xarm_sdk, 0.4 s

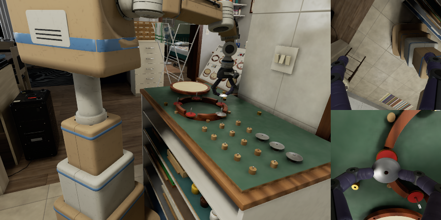R 471 -437 955, 0 0 -100, -74 68 0, 36, tips 0 -27 130, 0 26 130. L 293 341 1244, 0 0 -100, 0 -100 0, 126, tips 0 75 146, 0 -74 147. Base. Camera -533 -633 1290, 81 42 -40, 47 -88 3
right.set_servo_cartesian([471.4, -437.5, 955.4, -179.9, 0.1, -132.6])
right.set_gripper_position(246)
right.move_thumb(0.0, -26.7, 130.0)
right.move_index(0.0, 26.4, 130.1)
left.set_servo_cartesian([293.3, 340.5, 1243.6, 180.0, 0.1, 0.1])
left.set_gripper_position(850)
left.move_thumb(0.0, 74.5, 146.0)
left.move_index(0.0, -74.1, 146.5)
base.move(0.0, 0.0, 0.0)

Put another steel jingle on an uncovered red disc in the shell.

right.set_servo_cartesian([470.0, -437.0, 950.2, -179.8, 0.1, -132.8])
right.set_gripper_position(145)
right.move_thumb(0.0, -24.9, 129.6)
right.move_index(0.0, 22.3, 128.7)
left.set_servo_cartesian([292.9, 340.3, 1243.8, 180.0, 0.1, 0.1])
